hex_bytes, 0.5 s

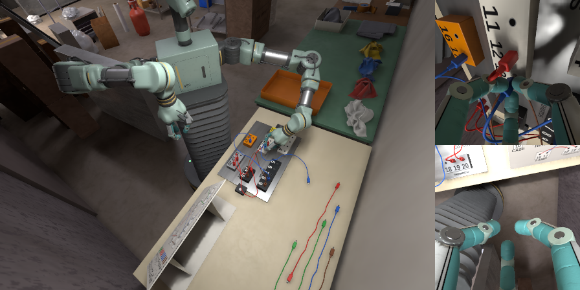R -198 545 475, 0 100 0, -96 0 -26, 23, tips 0 -19 146, 17 9 147, -17 10 147. L 174 877 613, -57 82 2, 82 57 -7, 9, tips 0 15 147, 11 -1 143, -12 0 143. Base. Camera 947, -8 80 59, 99 10 0

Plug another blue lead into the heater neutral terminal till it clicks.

7FF805800800800800D72800800800800800800800800800808811812800800800FFF800800800800800800800800800800800800
